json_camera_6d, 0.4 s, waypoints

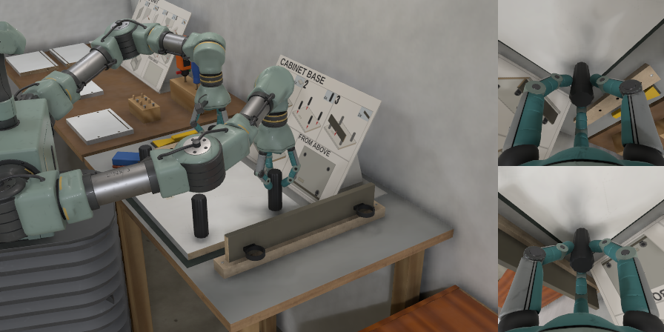R 61 34 1558, 3 89 46, 70 -35 63, 27, tips 0 -20 146, 20 11 146, -18 11 145. L -92 -82 1789, 3 89 46, -98 11 -15, 31, tips 0 24 146, 19 -12 146, -20 -11 146. Base. Camera 858, -3 -88 -47
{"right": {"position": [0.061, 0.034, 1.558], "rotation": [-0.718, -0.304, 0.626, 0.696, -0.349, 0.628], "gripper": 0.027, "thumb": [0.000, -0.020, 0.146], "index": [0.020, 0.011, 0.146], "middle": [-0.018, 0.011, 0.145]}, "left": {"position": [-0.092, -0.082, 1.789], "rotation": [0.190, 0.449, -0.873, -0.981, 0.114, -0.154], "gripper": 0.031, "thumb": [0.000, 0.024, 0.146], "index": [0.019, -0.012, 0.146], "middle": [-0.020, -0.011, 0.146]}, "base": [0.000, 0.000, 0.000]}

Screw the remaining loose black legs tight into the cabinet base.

{"right": {"position": [0.061, 0.035, 1.558], "rotation": [-0.346, -0.429, 0.835, 0.938, -0.183, 0.295], "gripper": 0.030, "thumb": [0.000, -0.023, 0.146], "index": [0.022, 0.012, 0.146], "middle": [-0.020, 0.012, 0.145]}, "left": {"position": [-0.092, -0.081, 1.789], "rotation": [0.176, 0.451, -0.875, -0.984, 0.104, -0.144], "gripper": 0.046, "thumb": [0.000, 0.031, 0.146], "index": [0.026, -0.015, 0.146], "middle": [-0.026, -0.015, 0.146]}, "base": [0.000, 0.000, 0.001]}
